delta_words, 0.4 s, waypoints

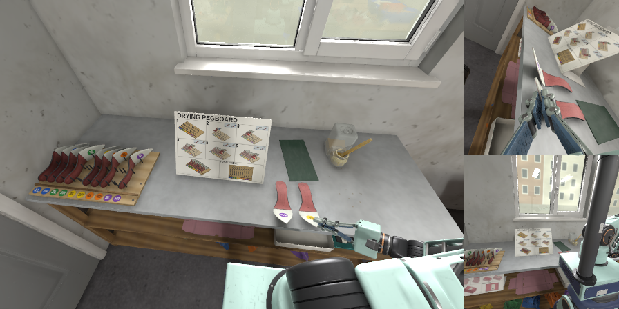R 331 716 281, -78 38 50, 4 -77 64, 3. Base. Head 6 49. Camera 761, 0 75 66, 100 0 0

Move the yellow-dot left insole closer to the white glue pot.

R right 18 up 20 near 3 tipaway 0 close 3 E499500
